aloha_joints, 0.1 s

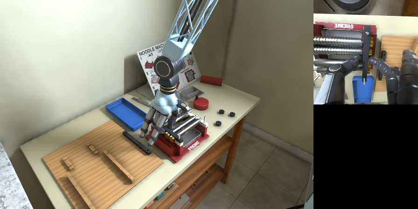R joints 0 40 4 116 0 23 -75, 645 53 109, 2 5 -100, 20 98 5, 15, tips 0 -21 176, 30 108 170, 0 17 178, -30 99 175. Torso joints 647. Base. Camera 274 586 697, 50 -64 -59, -80 -60 -3
[-0.006, 0.704, 0.074, 2.023, 0.001, 0.397, -1.306, 0.10, 0.000, -0.021, 0.176, 0.030, 0.108, 0.170, 0.000, 0.017, 0.178, -0.030, 0.099, 0.175, 0.647, 0.000, 0.000, 0.000]

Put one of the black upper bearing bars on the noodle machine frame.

[-0.005, 0.690, 0.076, 2.022, 0.001, 0.412, -1.304, 0.19, 0.000, -0.028, 0.176, 0.030, 0.118, 0.163, 0.000, 0.025, 0.178, -0.030, 0.114, 0.165, 0.647, 0.000, 0.000, 0.000]
